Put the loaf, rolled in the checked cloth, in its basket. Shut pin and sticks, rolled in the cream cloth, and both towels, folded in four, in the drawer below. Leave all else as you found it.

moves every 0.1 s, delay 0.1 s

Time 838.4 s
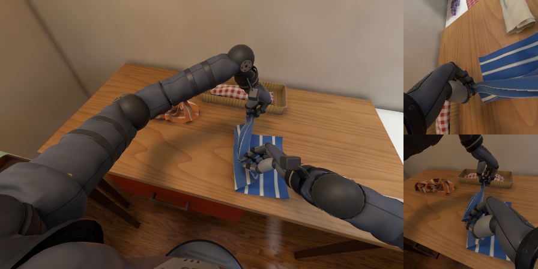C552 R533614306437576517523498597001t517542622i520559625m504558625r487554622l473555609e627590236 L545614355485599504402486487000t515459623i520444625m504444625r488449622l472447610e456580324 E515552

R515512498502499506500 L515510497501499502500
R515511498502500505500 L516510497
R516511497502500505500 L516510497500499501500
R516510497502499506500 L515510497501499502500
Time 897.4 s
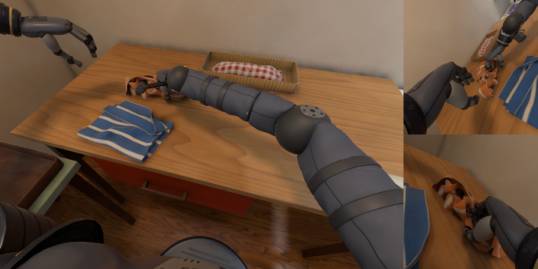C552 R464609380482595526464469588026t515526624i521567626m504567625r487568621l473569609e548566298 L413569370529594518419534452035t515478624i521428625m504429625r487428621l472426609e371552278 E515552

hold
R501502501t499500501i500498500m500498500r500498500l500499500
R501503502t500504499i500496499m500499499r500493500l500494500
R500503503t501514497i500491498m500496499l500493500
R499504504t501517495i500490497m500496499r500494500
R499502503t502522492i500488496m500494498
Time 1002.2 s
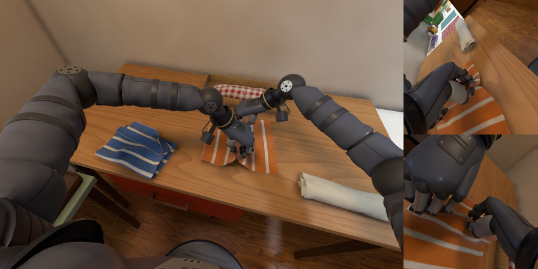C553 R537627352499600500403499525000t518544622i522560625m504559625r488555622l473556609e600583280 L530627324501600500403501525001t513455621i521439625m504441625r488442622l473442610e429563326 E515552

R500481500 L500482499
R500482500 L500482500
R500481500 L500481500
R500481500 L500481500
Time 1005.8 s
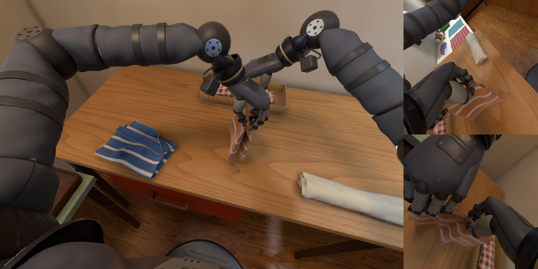C552 R537591352499600500403499525000t518544622i522560625m504559625r488555622l473556609e601566285 L530590324501600500403501525001t513456621i521439625m505441625r488443622l473442610e428544326 E515552

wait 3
Lt504483493
Lt503491497i499510497m500504498r500500499l500499500
L500500499t502507502i500501499m499497500r500495500l500494500
L499500498t502515503i500497500m499495500r500493500l500493500
Lt502516503i500495500m500494500r500493500l500493500
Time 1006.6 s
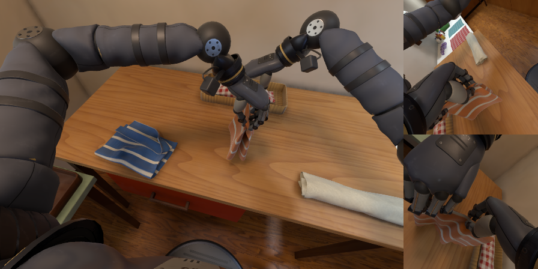C552 R537591352499600500403499525000t518544622i522560625m504559625r488555622l473556609e601566285 L530591323501600500403501525003t513457621i521439625m504440625r487441621l473440610e428544326 E515552

L499500498t501517502i500491501m500492501r500492500l500492500
L499498496t500508501i500495501m500495501r500495500
L497492492t500508500i500493500m500492500r500492500l500491500
L495488488t500502500i500497500m500496500r500496500l500495500
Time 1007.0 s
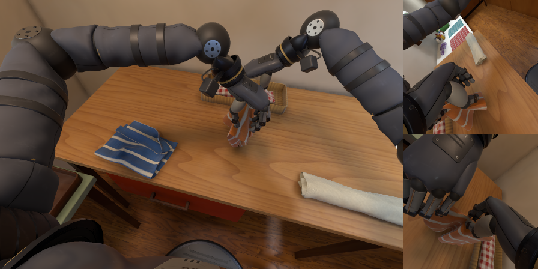C553 R537591352499600500403499525000t518544622i522560625m504559625r488555622l473556609e601566285 L530590322501600500403501525030t515476625i521431626m504432625r487432622l473430610e427544326 E515552

L492488488500498499500t500506500i500493500m500493500r500493500l500493500
L490491492500495498500
L486496497500491497500
L481500501499488496500e472496490
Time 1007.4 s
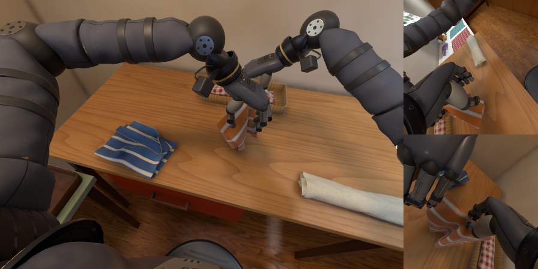C552 R537591352499600500403499525000t518544622i522560625m504559625r488555622l473556609e601566285 L527586318503600500402503521042t515482625i521424626m504424625r487424622l472422610e423542324 E515552

L476502504499487495500
L472501506500487495500
L469503506500487495500
L469502506500486495500
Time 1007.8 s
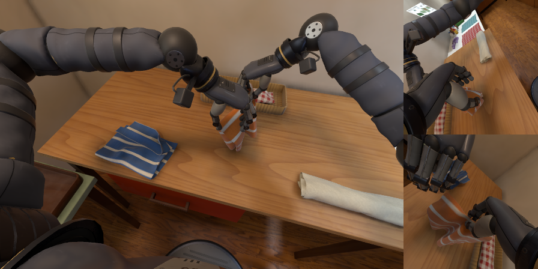C552 R537592352499600500403499525000t518544622i522560625m504559625r488555622l473556609e601566285 L517587319509600500400509503045t515483625i521423626m504423625r487423622l473421610e409543319 E515552

L471503506500486495500
L473504506500487495500
L475505506501487495500
L477506506502487496500
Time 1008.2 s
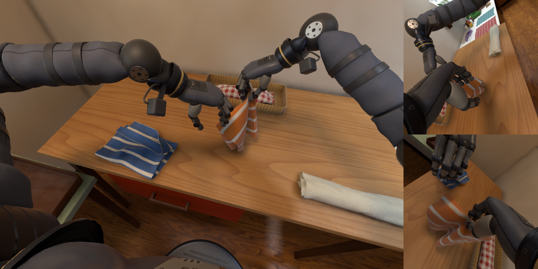C552 R537592352499600500403499525000t518544622i522560625m504559625r488555622l473556609e601566285 L505588322517598503403517483045t515483625i521423626m504423625r487423622l473421610e394546309 E515552

L479507506502487496500
L479509507503487495500
L480511508503487495500
L480512509503487495500
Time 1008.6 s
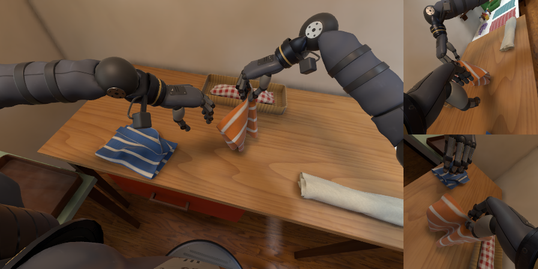C552 R537592352499600500403499525000t518544622i522560625m504559625r488555622l473556609e601566285 L496591325523597510409525466045t515483625i521423626m504423625r487423622l473421610e384550299 E515552

L481513510503487495500
L481515510503487495500
L482516511503487495500
L483517511503487495500
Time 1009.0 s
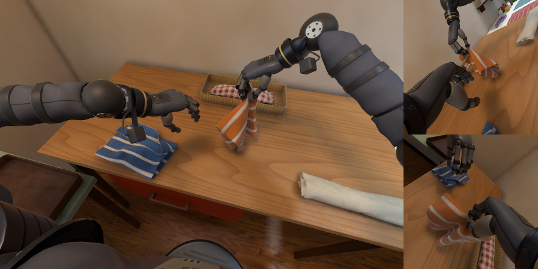C552 R537592352499600500403499525000t518544622i522560625m504559625r488555622l473556609e601566285 L488597330527594519420533450045t515483625i521423626m504423625r487423622l473421610e377554290 E515552

L484517511502487496500
L486515511502489496500
L490512508502492497500
L494508505502494498500
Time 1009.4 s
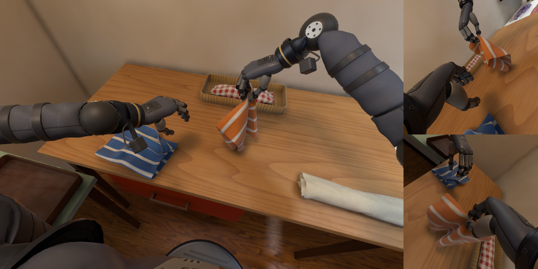C552 R537592352499600500403499525000t518544622i522560625m504559625r488555622l473556609e601566285 L481604335529592527433540438045t515483625i521423626m504423625r487423622l473421610e374557284 E515552

L497504503
hold
hold
hold
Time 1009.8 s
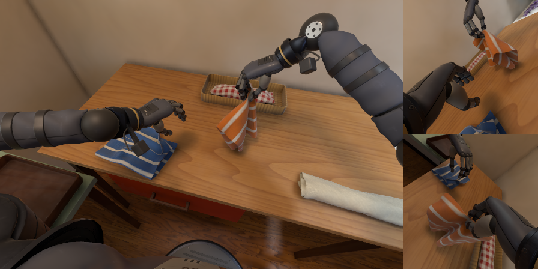C552 R537592352499600500403499525000t518544622i522560625m504559625r488555622l473556609e601566285 L479606337530591530437542435045t515483625i521423626m504423625r487423622l473421610e373558283 E515552

hold
hold
hold
B499500500
B492500500
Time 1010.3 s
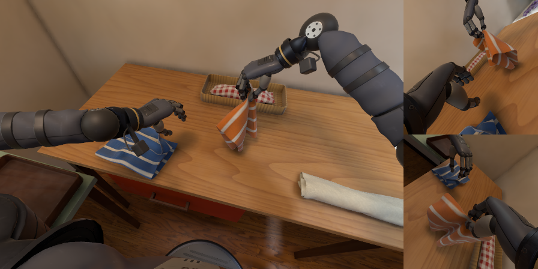C552 R537592352499600500403499525000t518544622i522560625m504559625r488555622l473556609e601566285 L479606337529591530437542435045t515483625i521423626m504423625r487423622l473421610e373558283 E515552

B479500500
B465500500
L499497494 B452500501
B444500501
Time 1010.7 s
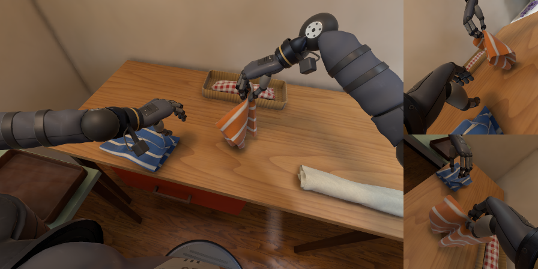C553 R537592352499600499403499525000t518544622i522560625m504559625r488555622l473556609e601566286 L479607336529591530437542435045t515483625i521423626m504423625r487423622l473421610e374558285 E515552

B439500501
B440500500
B444500500
B453500500
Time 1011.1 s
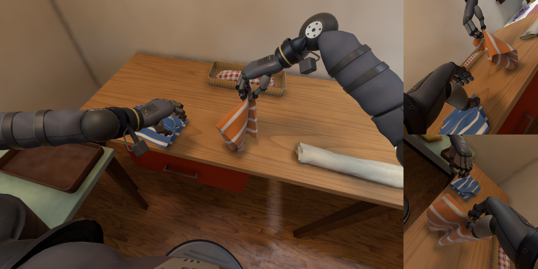C552 R537592352499600500403499525000t518544622i522560625m504559625r488555622l473556609e602566288 L479606337529591530437542435045t515483625i521423626m504423625r487423622l473421610e374558287 E515552

B464500501
B479500501
hold
hold
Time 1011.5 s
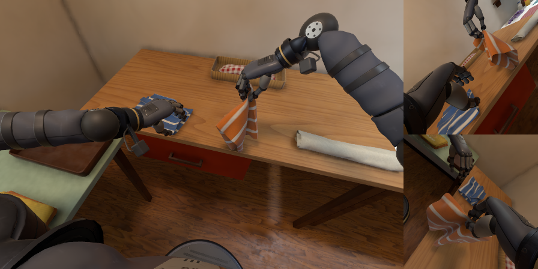C552 R538591352499600500403499525000t518544622i522560625m504559625r488555622l473556609e602566287 L480606337530590531437543435045t515483625i521423626m504423625r487423622l473421610e374558285 E515552

hold
hold
hold
hold
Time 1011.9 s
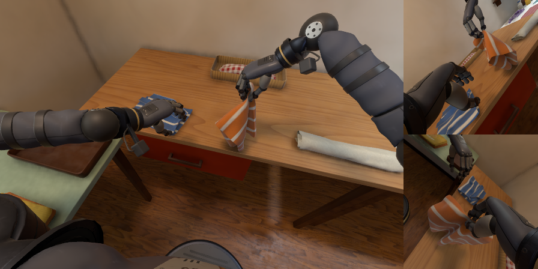C553 R537592352499600500403499525000t518544622i522560625m504559625r488555622l473556609e601566285 L479606336529591530437542435045t515483625i521423626m504423625r487423622l473421610e373558283 E515552

hold
hold
hold
hold
